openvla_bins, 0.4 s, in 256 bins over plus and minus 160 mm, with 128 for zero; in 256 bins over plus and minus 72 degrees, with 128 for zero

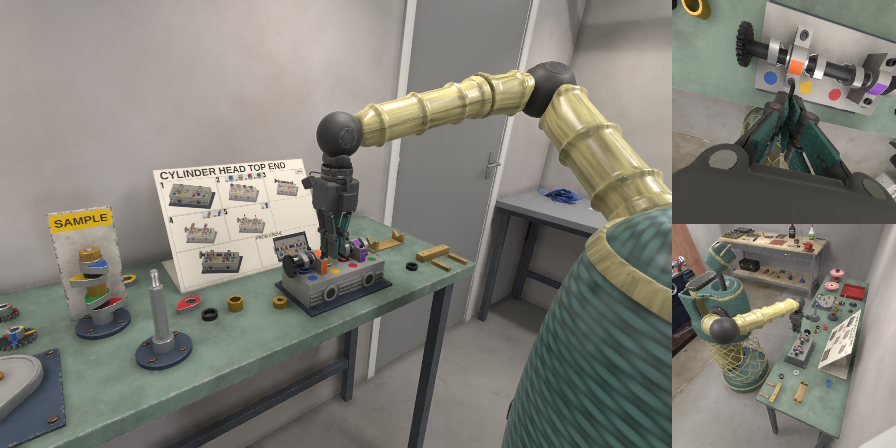R -8 48 758, -6 93 36, 81 -16 56, 3. Base. Camera 456, 5 -94 -35

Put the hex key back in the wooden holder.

128 126 127 128 128 128 0 128 128 128
